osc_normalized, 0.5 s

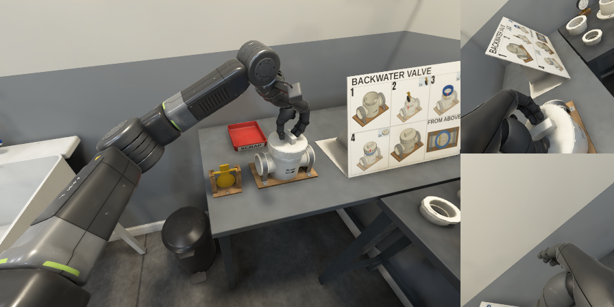R 439 -470 381, 98 0 -21, -1 -100 -1, 96, tips 15 -12 123, 21 106 124, 4 106 125, -13 107 122, -28 104 102. L 603 10 157, 0 0 -100, -66 75 0, 29, tips 15 -25 125, 24 -69 125, 6 -69 125, -10 -40 66, -21 -39 60. Base. Head 18 33. Camera 164 25 465, 69 26 -67, 30 -95 -5

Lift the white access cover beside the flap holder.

[0.000, 0.000, 0.000, 0.000, 0.000, 0.000, -1.00, 0.000, 0.000, 0.000, 0.000, 0.000, 0.000, 0.000, 0.000, 0.000, 0.000, 0.000, 0.000, 0.000, 0.000, 0.000, -0.003, 0.000, -0.036, 0.000, 0.000, 0.000, 0.39, 0.000, 0.000, 0.000, 0.000, 0.000, 0.000, 0.000, 0.000, 0.000, 0.000, 0.000, 0.000, 0.000, 0.000, 0.000, 0.000, 0.000, 0.000, 0.000, 0.000]
